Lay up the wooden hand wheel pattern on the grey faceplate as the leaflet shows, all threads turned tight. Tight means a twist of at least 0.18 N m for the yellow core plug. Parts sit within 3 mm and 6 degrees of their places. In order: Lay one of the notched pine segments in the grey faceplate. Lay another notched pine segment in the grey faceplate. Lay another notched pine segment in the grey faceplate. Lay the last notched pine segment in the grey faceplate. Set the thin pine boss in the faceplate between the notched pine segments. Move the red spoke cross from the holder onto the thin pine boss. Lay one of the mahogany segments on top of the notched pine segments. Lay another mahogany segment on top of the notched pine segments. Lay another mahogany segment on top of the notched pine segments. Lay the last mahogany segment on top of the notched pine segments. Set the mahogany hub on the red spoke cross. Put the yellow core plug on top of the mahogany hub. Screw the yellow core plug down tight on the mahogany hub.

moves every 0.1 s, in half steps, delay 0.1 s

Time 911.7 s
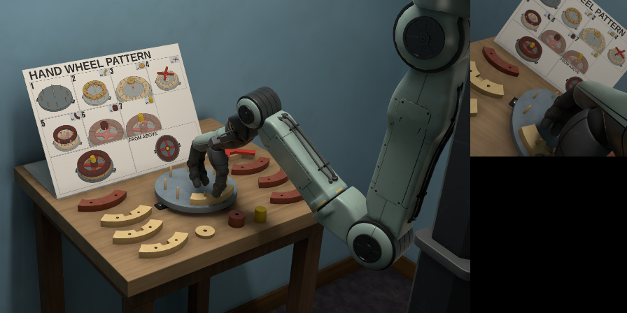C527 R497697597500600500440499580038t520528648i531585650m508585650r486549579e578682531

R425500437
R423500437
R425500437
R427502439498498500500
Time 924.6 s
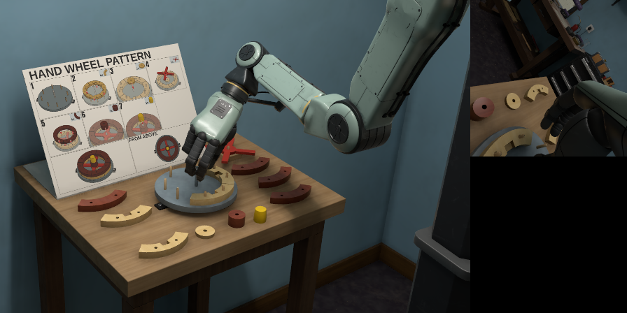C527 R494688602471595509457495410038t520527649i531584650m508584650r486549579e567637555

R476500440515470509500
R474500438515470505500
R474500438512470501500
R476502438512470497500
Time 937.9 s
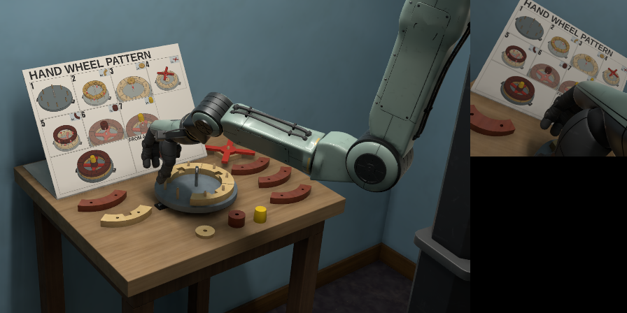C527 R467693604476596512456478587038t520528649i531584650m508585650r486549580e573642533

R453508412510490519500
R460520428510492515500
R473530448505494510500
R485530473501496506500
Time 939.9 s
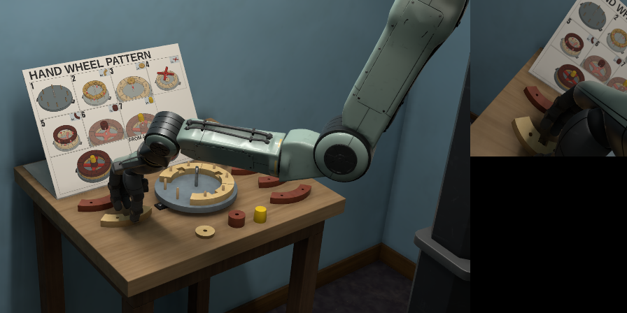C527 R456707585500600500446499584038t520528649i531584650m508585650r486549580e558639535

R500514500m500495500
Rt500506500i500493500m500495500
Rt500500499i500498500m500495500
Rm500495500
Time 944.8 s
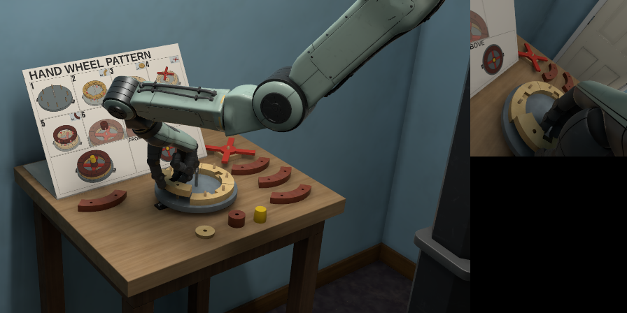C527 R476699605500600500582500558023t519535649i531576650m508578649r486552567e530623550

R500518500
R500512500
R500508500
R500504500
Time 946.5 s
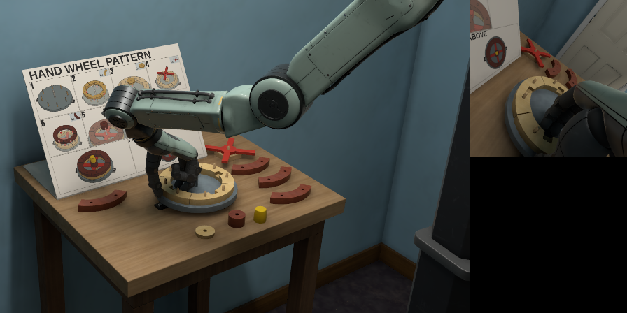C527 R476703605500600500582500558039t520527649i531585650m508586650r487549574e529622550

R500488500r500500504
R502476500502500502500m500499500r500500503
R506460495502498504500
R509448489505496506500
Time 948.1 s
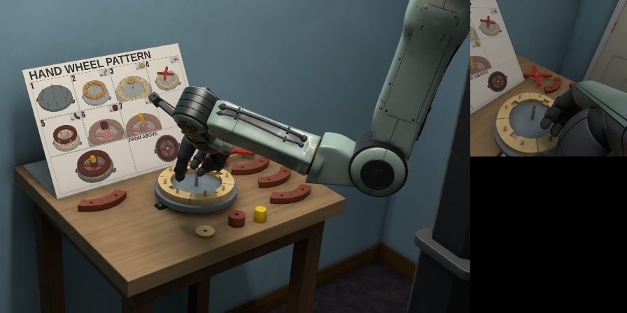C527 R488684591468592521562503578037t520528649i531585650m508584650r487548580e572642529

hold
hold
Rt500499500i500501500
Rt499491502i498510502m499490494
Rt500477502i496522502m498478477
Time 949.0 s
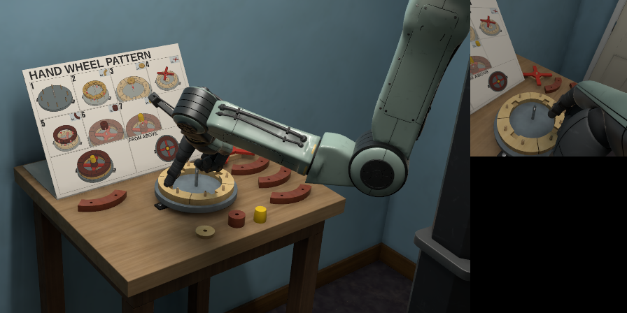C527 R487684590468592521562504578073t519493649i523618650m507553601r487548580e572642529

Rt500496499m500500492
hold
Rm500500498
hold
hold
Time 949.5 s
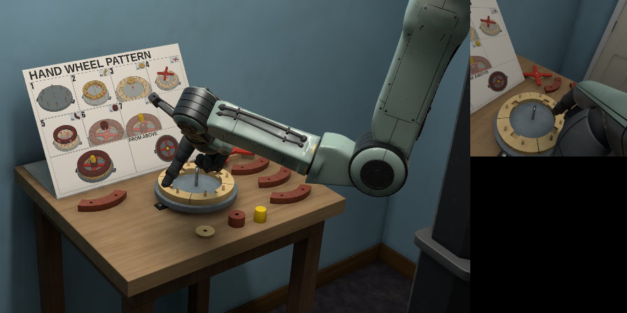C527 R487684590468592521562504578082t519487648i520625648m508553590r487548580e572642529

R505502493500496502500t500502501i500491502
R513506487500492502500t500506501i500488502
R523516472502484500500t500509501i500487501
R532530459504478500500t500511501i500489500
R538544454506476497500i500490500
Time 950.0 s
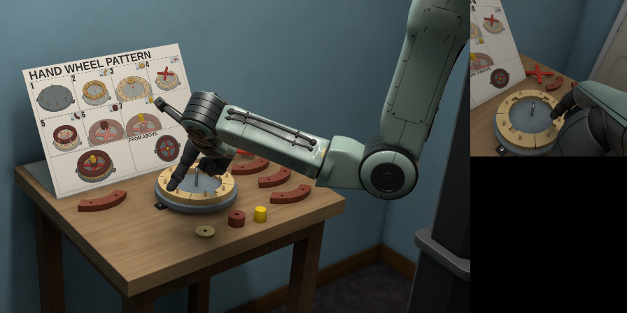C527 R490686587466592520557503582072t519492648i520613650m508553590r487548580e578643527

R535554452508476497500t500506499i500490496
R526556463508482497500t500504498i500489490
R518550476504488498500t500507499i501490485
R509536487t500508499i501496491
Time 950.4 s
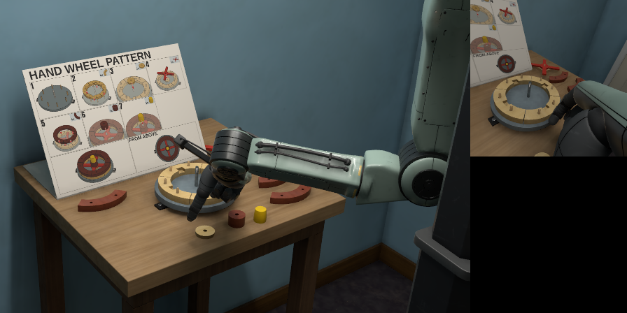C527 R497697577465592519542497591054t520503649i520598646m508553590r487548580e593643524

R504522496500498500500t500509495i501497492
Rt501511488
Rt501511484i500499499
Rt501511496i501494498m500500499r500500499
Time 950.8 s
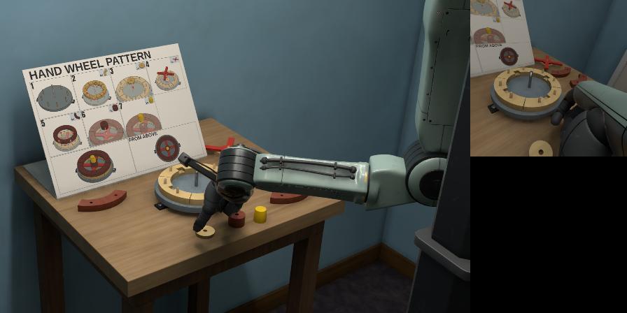C527 R498702576465592519540497592038t520515644i521591633m508553590r487548580e595643524

Rt499497502i500499499m500499500r500501500
Rt500500496m500499500
R498500502497500494500t500503496i500498500m500500499r500500499
R498500502493500489500t501512495i501491498m500500496r500500496
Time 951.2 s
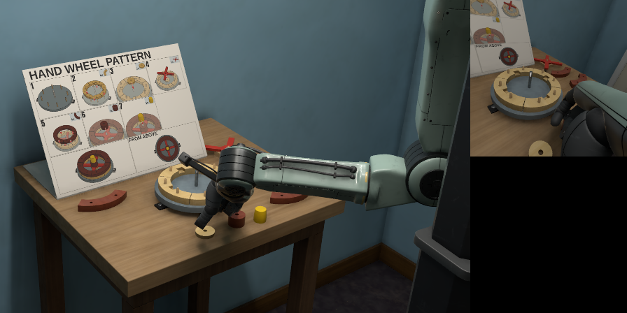C527 R499702576465592518540497592032t521520638i522589632m508552590r487549579e595643524

R494500503488500481500t501500497i500502500m500501500r500500501
R494498503485500473500r500500502
R494500503483500470500
R492504503483500470500m500500501
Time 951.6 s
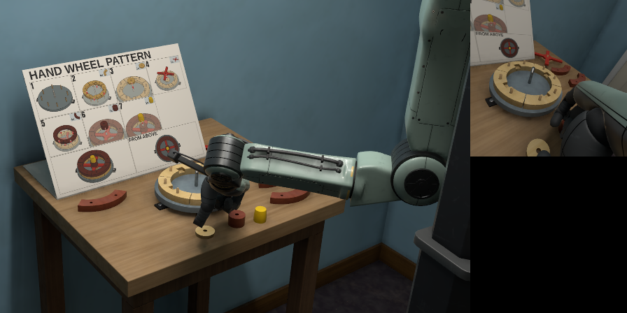C527 R498702576478597511539499592027t522524631i522589632m508553589r487549579e587643525

R494512503485500473500
R496520502488500479500
R498528502493500489500
R500534500
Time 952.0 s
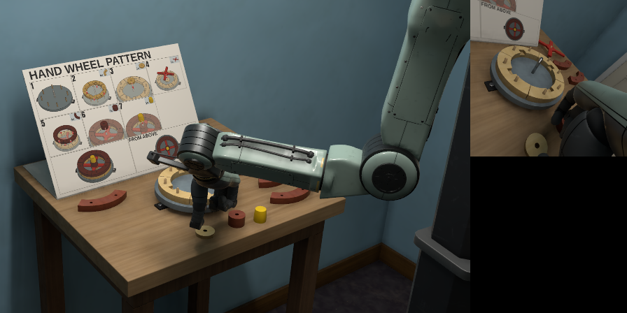C527 R498705576498600500539501592031t522522631i522591632m508553589r487549580e575643528

R500536500
R500532500500500500500
R500524500
R500516500
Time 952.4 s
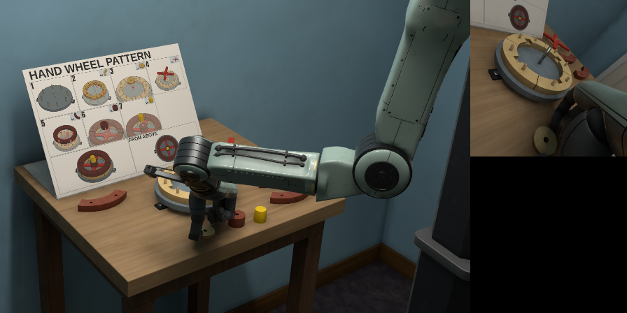C527 R498713576499600499539502592031t522522631i522591632m508553589r487549580e573642528

R500508500
Ri500500501
hold
Rt500501498i500498499
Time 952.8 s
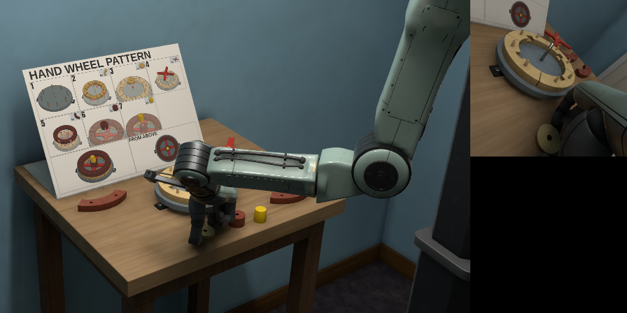C527 R498715576499600499539501592031t522522631i522591631m508553589r487549580e573642528

Rt500504498i500495499
Rt500504498i501495499
Ri500495500
Rt500502500i500495500
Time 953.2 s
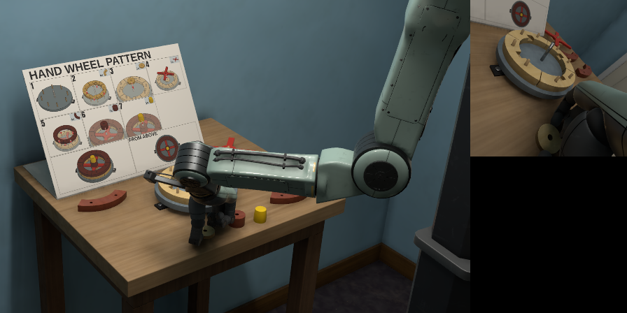C527 R498715576499600499539501592025t522526629i522586630m508553589r487549580e573642528

Rt500504500i500495500
Ri500495500
Rt501500500i500499500
Rt501503499i501496499m500500498r500500498
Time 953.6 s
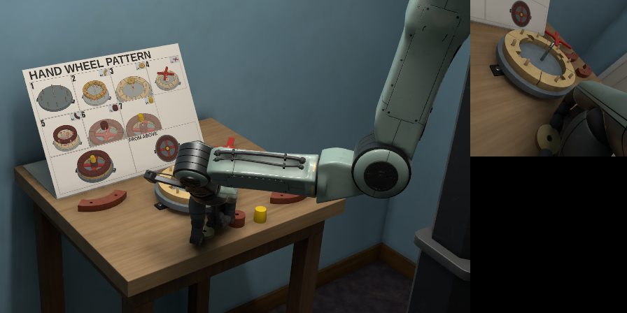C527 R498715576499600499539502592021t522528629i523582631m508553589r487549580e573642528

Rt501507498i501493497m500500496r500500496
Rt500508498i501492497
Rt500509497i501491497m500500496r500500496
Rm500500496r500500497
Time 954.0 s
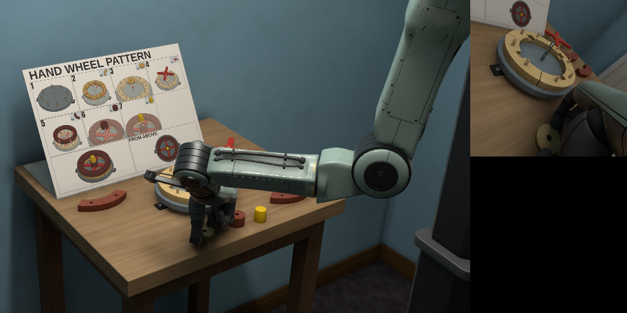C527 R498715576499600499539502592020t522528629i523581630m508553586r487549576e573642528

Rt501509497m500500496r500500497
Rm500500496r500501497
hold
Rm500500496r500501497
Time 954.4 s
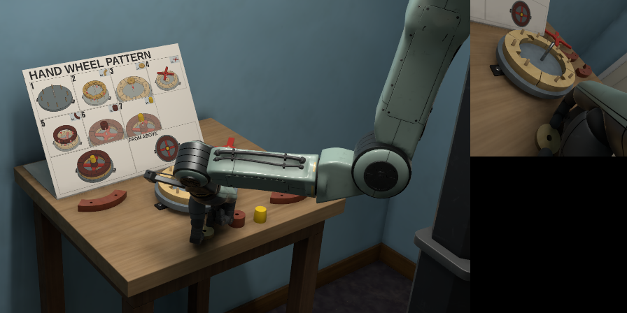C527 R498715576499600499539502592019t522529629i523581630m508553581r487549572e573642528

R500500500
R500490500m500501497r500501497
R500476502500498498500
R499454510500492498500
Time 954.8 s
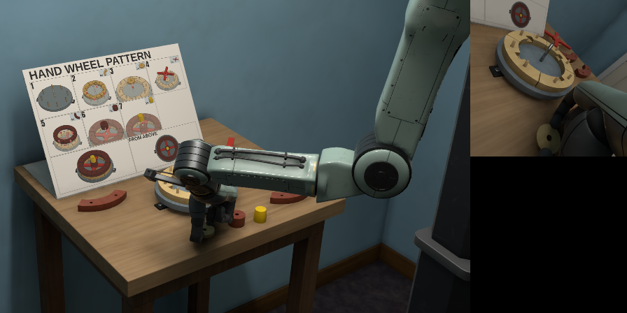C527 R498713576499600499539502592020t522529629i523581630m508553577r486550569e573642528

R498436518500486498500r500501499
R495428529500478498500
R494432539500470498500
R493452547500466500500
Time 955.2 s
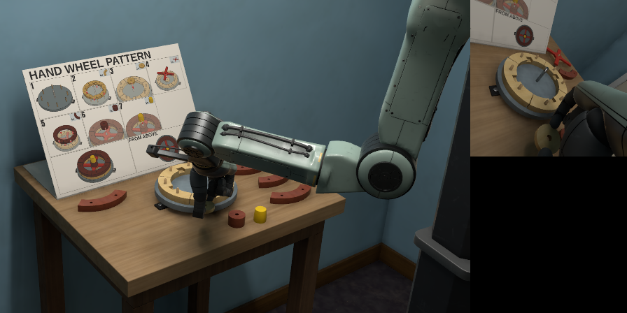C527 R497699581501600498526501597020t522529629i523581630m508554576r486552568e575643528

R491474551500464502500
R491488551502464502500
R493496549502464500500
R493500549500464500500
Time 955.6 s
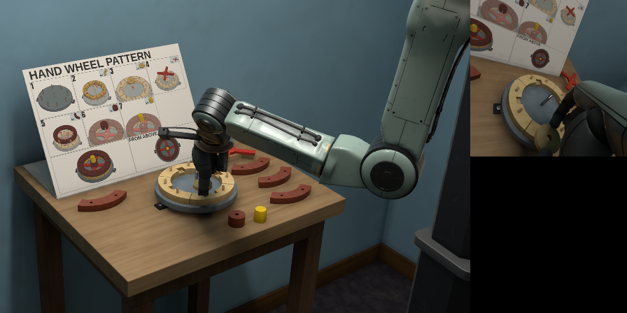C527 R495694592501600498499502600020t522529629i523581630m508554576r486552567e578643529

R493502549500464502500
R493502549500464502500
R493500549502464502500
R491500551502464504500
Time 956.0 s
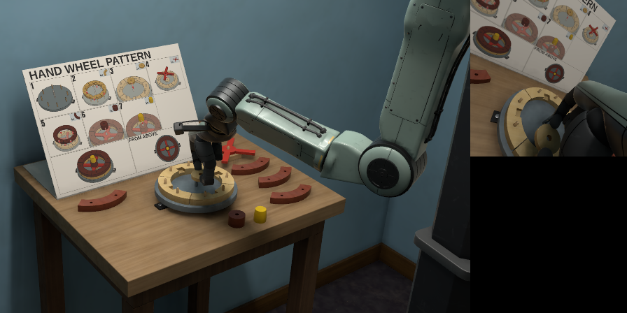C527 R494694603502600498471503596020t522529629i523581630m508554576r486552567e578643530

R491500549500464502500
R492500545500466502500
R494500541500470502500
R497502528500478502500
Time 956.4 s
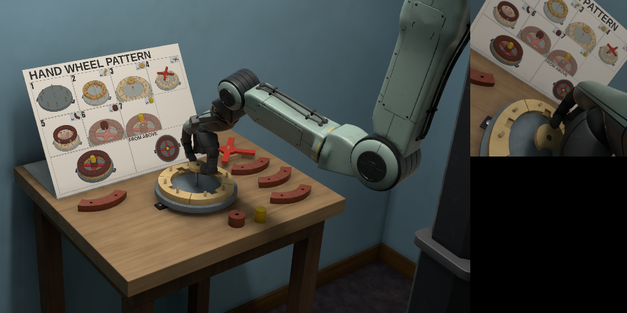C527 R492694613502600498446502584020t522529629i523581630m508554576r486552567e576642534

R498500518500486502500
R499498508
hold
hold
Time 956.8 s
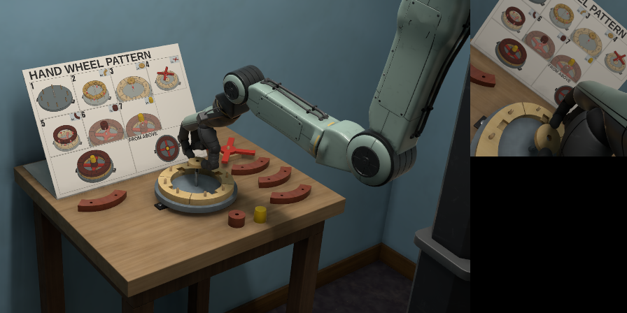C527 R492694617501600498439502579020t522529629i523581630m508554576r486552567e574642537

R500502502498500500500
R498502502496500498500
R498504502496500498500
R500506502
R500510500498500500500
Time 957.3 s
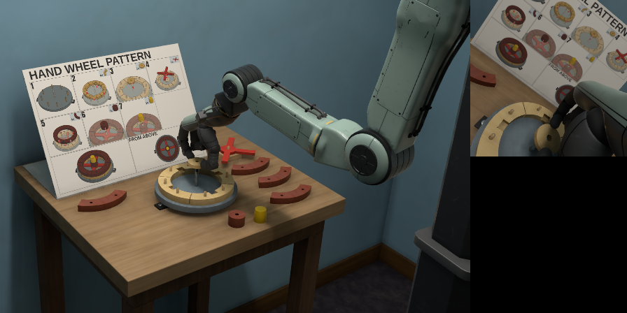C527 R491694617502600496439504579020t522529629i523581630m508554576r486552567e573642538

R500512500
R500514500
R500516500
R500522500
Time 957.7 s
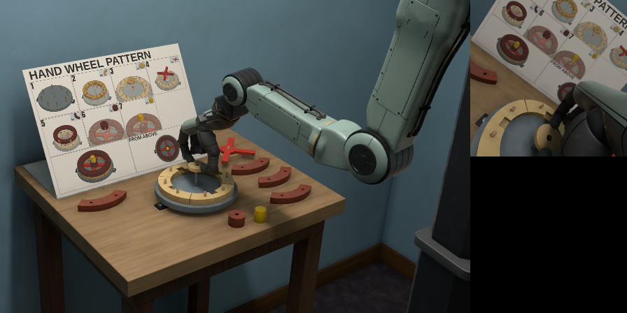C527 R491697617502600495439505579020t522529629i523581630m508554576r486552567e573642538

R500528500
R500530500
R500528500
R500526500
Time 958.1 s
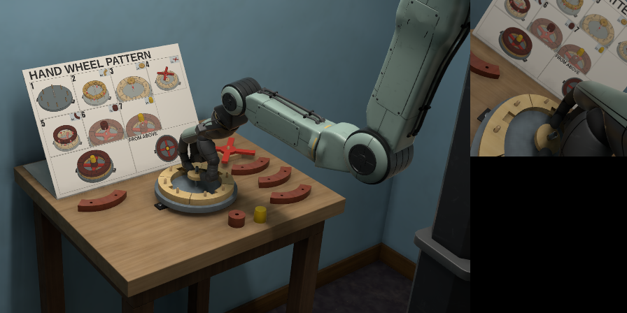C527 R491703617502600495439505579020t522529629i523581630m508554576r486552567e573641538

R500526500
R500520500
R500512500
hold
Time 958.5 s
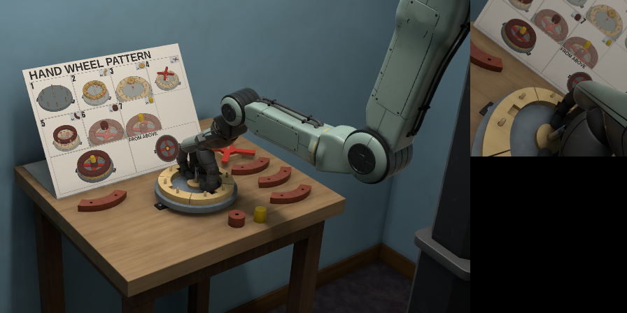C527 R491708617502600495439505579020t522529629i523581630m508554576r486552567e573641539

hold
Rt501505498i501496499
Rt500499500i500499500
Ri500501500
Rt500499500
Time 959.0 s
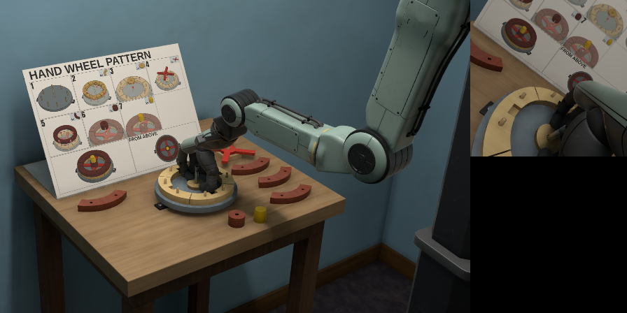C527 R491708617502600495439505579020t522529630i523582630m508554576r486552567e573641539

R502502498t500499500i500501500
Rt500498500i500502500
Rt500495500i500504500
Ri499504500
Rt499494500i499502500
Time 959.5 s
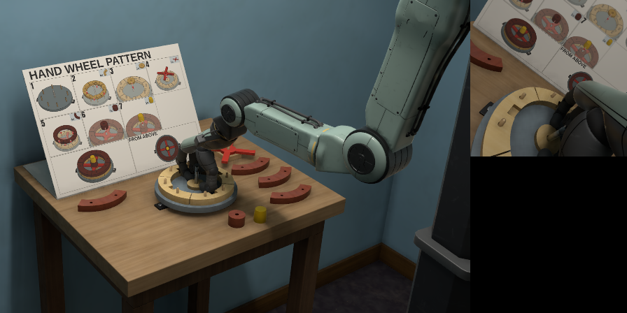C527 R491708618502600495439505579023t522527629i523584630m508554576r486552567e573641539

hold
Rt499495500i500499500
R504500498t499495501
R506492497t499495501
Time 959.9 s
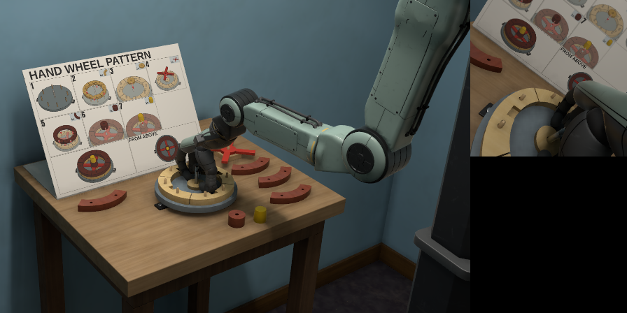C527 R491708618502600495439505579025t523526629i522586630m508554576r486552567e573641539

R506480497t498495501
R504460500502500500500
R503440508504500502500t500502500i500501500m500499504r500499503
R509430525509500505500t501504499m500499508r500499506
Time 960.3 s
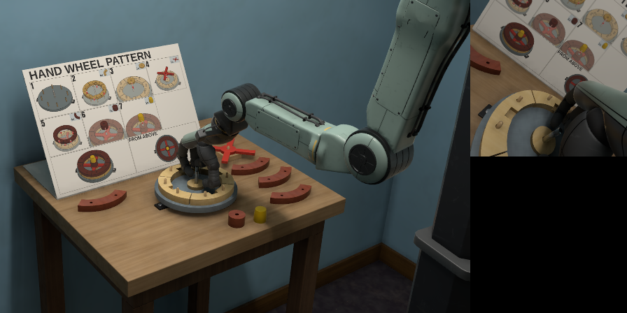C527 R492704617502600496439505579030t521521630i522586630m508554576r486552567e573642538

R517430545513500507500t501504499m500498509r500499506
R524438562517500510500m500500507r500499507
R530450575524500514500m500500505r500499506
R533470583528500515500t500501500r500498505
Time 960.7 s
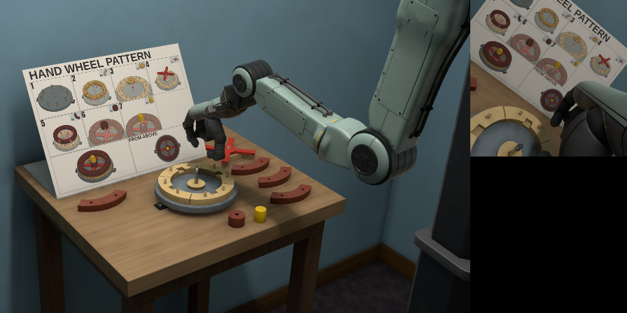C527 R495689627496600505439493579025t522525629i522586630m508552586r487550574e575642538

R535486585528500515500m500500502
R532498579526500515500
R527502570524502514500
R519502550517502510500
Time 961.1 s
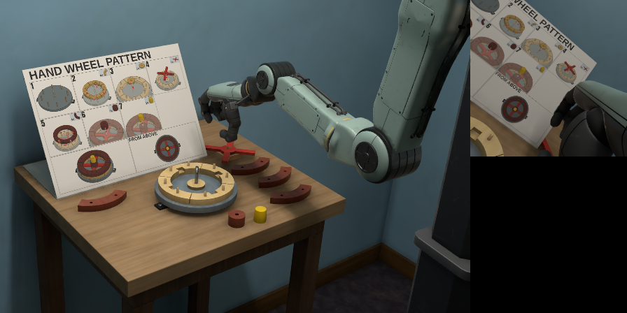C527 R501684646484596524441471575025t522526629i522586630m508552589r487548579e577642539

R513502529511500507500
R505502514506500503500
hold
hold
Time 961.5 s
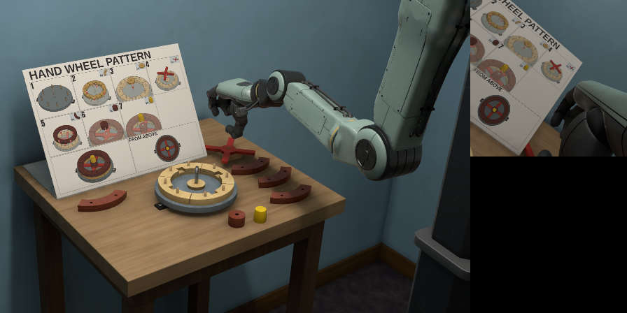C527 R504684654479592533443461573025t522526629i522586630m508552589r487548579e578642541

hold
Ri500501501
Rt501498504i500505507m500500505
Rt500488515i501516517m499504525
Rt500475519i504529518m498530550
